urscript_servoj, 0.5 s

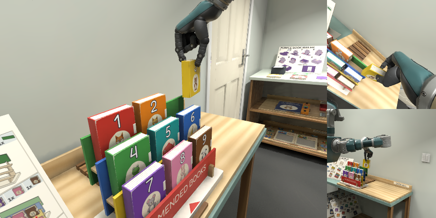R joints 106 51 -101 131 64 -75 79, 463 -85 324, -2 1 -100, 99 11 -2, 9, tips 15 30 124, 16 62 125, 7 45 63, -10 43 56, -22 42 51. Torso joints 787. Base. Camera 219 344 373, 59 -74 -34, -79 -61 -5
servoj([1.8572, 0.8961, -1.7625, 2.2899, 1.1161, -1.3064, 1.3722])
rq_move(231)
set_thumb([0.015, 0.030, 0.124])
set_index([0.016, 0.062, 0.125])
set_middle([0.007, 0.045, 0.063])
set_ring([-0.010, 0.043, 0.056])
set_little([-0.022, 0.042, 0.051])
set_torso([0.787])
set_base([0.000, 0.000, 0.0000])

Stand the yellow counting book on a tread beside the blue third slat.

servoj([1.8081, 0.6165, -1.7923, 2.2540, 0.9978, -1.5007, 1.7809])
rq_move(255)
set_thumb([0.017, 0.041, 0.121])
set_index([0.017, 0.051, 0.122])
set_base([0.000, 0.000, 0.0002])
